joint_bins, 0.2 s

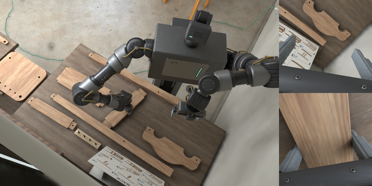R joints 57 46 -124 128 -51 -52 16, 208 -293 16, -1 0 -100, -59 -81 0, 85. L joints 145 4 -110 111 -53 45 -157, 387 16 520, 0 0 -100, 0 100 0, 110. Torso joints 869. Base. Camera 772 -229 1551, -42 1 -91, -13 99 7

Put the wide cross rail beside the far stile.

127 132 126 129 132 126 110 162 128 127 128 127 128 128 128 255 128 128 128 128
